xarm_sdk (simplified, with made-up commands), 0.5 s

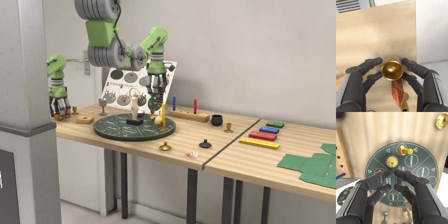R 594 -91 168, 0 0 -100, -100 0 0, 9, tips 18 -12 147, 18 13 146, -18 12 146, -18 -10 146. L 450 382 27, 0 0 -100, 17 99 0, 42, tips 18 29 147, 18 -29 147, -18 -29 146, -18 30 146. Base. Camera -887 -1012 563, 83 48 -27, 51 -86 1
right.set_servo_cartesian([593.7, -90.9, 167.9, 179.9, -0.1, -90.0])
right.set_gripper_position(60)
right.move_thumb(18.2, -11.9, 147.1)
right.move_index(18.4, 13.0, 146.5)
right.move_middle(-18.4, 11.5, 146.4)
right.move_ring(-18.4, -10.0, 146.4)
left.set_servo_cartesian([450.5, 381.9, 27.3, -179.8, 0.0, 170.3])
left.set_gripper_position(286)
left.move_thumb(18.5, 28.9, 146.6)
left.move_index(18.4, -29.5, 146.8)
left.move_middle(-18.4, -29.5, 146.4)
left.move_ring(-18.4, 29.5, 146.4)
base.move(0.0, 0.0, 0.0)

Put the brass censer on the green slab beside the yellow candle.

right.set_servo_cartesian([593.3, -91.6, 216.6, 179.9, -0.1, -90.0])
right.set_gripper_position(156)
right.move_thumb(18.2, -19.6, 147.1)
right.move_index(18.4, 20.0, 146.5)
right.move_middle(-18.4, 19.3, 146.4)
right.move_ring(-18.4, -19.1, 146.5)
left.set_servo_cartesian([449.7, 381.8, 28.2, -180.0, 0.2, 170.3])
left.set_gripper_position(184)
left.move_thumb(18.5, 22.7, 146.7)
left.move_index(18.4, -21.5, 146.8)
left.move_middle(-18.4, -23.6, 146.5)
left.move_ring(-18.4, 23.5, 146.5)
